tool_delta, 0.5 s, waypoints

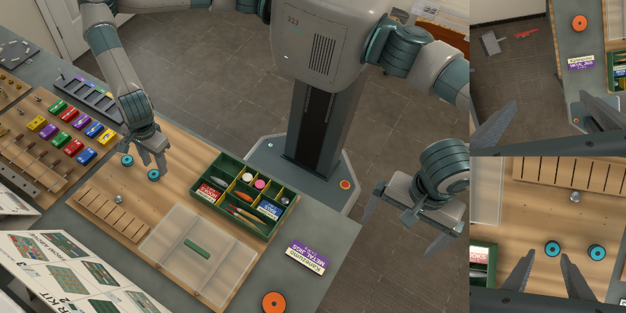R -250 988 661, 1 100 0, -82 1 57, 52. L 333 794 355, 0 100 0, -82 0 57, 128. Base. Camera 1053, -1 82 57, 100 1 0

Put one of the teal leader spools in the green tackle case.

R507510535500501500500 L500500500500500500500 B500500500
